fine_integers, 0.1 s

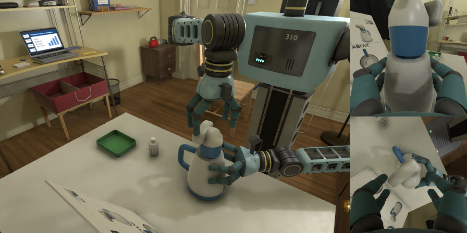R 501 18 232, 0 -1 -100, -90 43 0, 84, tips 18 -50 131, 19 51 131, -19 50 131, -19 -50 131. L 496 26 101, 71 -71 0, -71 -71 -1, 69, tips 19 42 131, 19 -44 131, -19 -56 131, -19 56 131. Base. Camera 882 264 522, -61 -60 -52, -71 71 1
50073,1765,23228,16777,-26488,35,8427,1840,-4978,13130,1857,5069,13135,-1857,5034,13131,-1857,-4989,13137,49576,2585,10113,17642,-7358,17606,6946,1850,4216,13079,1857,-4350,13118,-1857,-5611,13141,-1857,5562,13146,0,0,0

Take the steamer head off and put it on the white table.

50049,1805,23015,7802,-30441,-42,8273,1842,-4780,13128,1857,4850,13137,-1857,4815,13133,-1857,-4793,13138,49469,2660,10086,17609,-7340,17615,5501,1854,1624,12683,1857,-302,12214,-1957,-1511,12942,-1957,1859,13048,-8,8,2
